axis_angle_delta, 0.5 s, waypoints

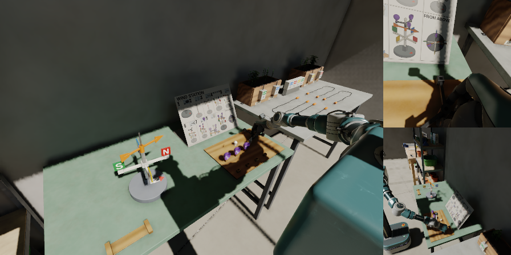R 590 -561 27, 17 30 -94, 86 -51 0, 6, tips 15 31 125, 15 61 126, 6 44 74, -10 40 66, -21 39 59. Base. Camera 88 270 683, 67 -49 -56, -58 -81 2

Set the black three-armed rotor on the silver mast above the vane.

position: 0.0 0.0 0.5; gripper: 0.0; thumb: 0.1 1.3 -0.3; index: 0.2 -1.1 -0.4; middle: 0.0 0.0 -0.5; ring: 0.0 0.0 -0.5; little: 0.1 0.0 -0.3
